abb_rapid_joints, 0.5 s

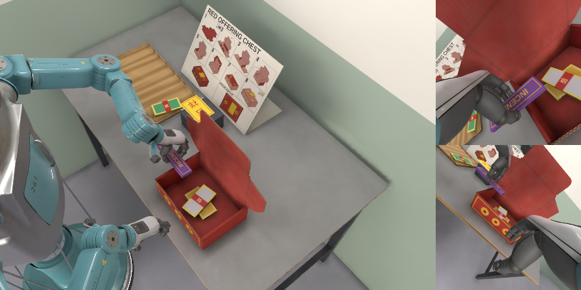R joints 74 66 -85 137 43 -61 52, 405 -187 132, 0 0 -100, 88 47 0, 60, tips 15 9 124, 21 84 126, 4 84 125. L joints 74 20 -76 101 38 -104 96, 510 77 127, -10 -4 -99, -89 -43 11, 34, tips 15 -21 124, 22 -70 125, 4 -70 125. Torso joints 295. Base. Camera 524 -611 1173, 10 55 -83, 98 -19 -1
T_ROB_R: MoveAbsJ [74.1,65.7,-84.7,137.1,43.2,-60.9,52.1], vmax, fine, tool0;
T_ROB_R: g_MoveTo 59.8;
T_ROB_R: Set_thumb [15.2,9.5,124.4];
T_ROB_R: Set_index [21.2,84.3,125.5];
T_ROB_R: Set_middle [4.3,84.3,125.2];
T_ROB_L: MoveAbsJ [73.9,19.9,-76.3,100.8,37.8,-104.1,96.2], vmax, fine, tool0;
T_ROB_L: g_MoveTo 34.2;
T_ROB_L: Set_thumb [15.3,-21.0,124.0];
T_ROB_L: Set_index [21.6,-70.0,124.9];
T_ROB_L: Set_middle [4.2,-70.5,125.0];
Set_torso [294.7];
Set_base [0.0,0.0,0.0];

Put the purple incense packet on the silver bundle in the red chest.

T_ROB_R: MoveAbsJ [74.1,65.8,-84.6,137.2,43.2,-60.8,52.1], vmax, fine, tool0;
T_ROB_R: g_MoveTo 60.1;
T_ROB_R: Set_thumb [15.5,9.3,124.3];
T_ROB_R: Set_index [21.2,84.5,125.6];
T_ROB_R: Set_middle [4.3,84.2,125.2];
T_ROB_L: MoveAbsJ [79.5,-3.3,-81.5,71.2,33.4,-97.2,95.1], vmax, fine, tool0;
T_ROB_L: g_MoveTo 19.7;
T_ROB_L: Set_thumb [16.4,-38.4,120.2];
T_ROB_L: Set_index [20.7,-59.4,122.3];
T_ROB_L: Set_middle [4.3,-64.0,123.2];
Set_base [0.0,0.1,0.0];
